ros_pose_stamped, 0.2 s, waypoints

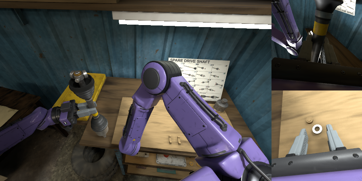R 466 -170 54, 69 -39 -61, -49 -87 0, 46. L 492 9 290, -16 -99 1, 99 -16 0, 25. Base. Head -23 45. Camera 126 -32 714, 65 -28 -71, -40 -92 0
right_pose: {position: {x: 0.4665, y: -0.1698, z: 0.0536}, orientation: {x: 0.869, y: -0.227, z: 0.425, w: 0.113}}
right_gripper: {position: 0.0457}
left_pose: {position: {x: 0.4917, y: 0.0095, z: 0.2896}, orientation: {x: 0.535, y: 0.455, z: -0.540, w: 0.464}}
left_gripper: {position: 0.0246}
base: {forward: 0.0000, left: 0.0000, turn_left: 0.000}
head: {pan: -0.409, tilt: 0.785}

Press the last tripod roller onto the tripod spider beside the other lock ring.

right_pose: {position: {x: 0.4856, y: -0.1814, z: 0.0365}, orientation: {x: 0.870, y: -0.225, z: 0.426, w: 0.107}}
left_pose: {position: {x: 0.4908, y: 0.0095, z: 0.2913}, orientation: {x: 0.534, y: 0.454, z: -0.541, w: 0.464}}
left_gripper: {position: 0.0145}
head: {pan: -0.407, tilt: 0.785}
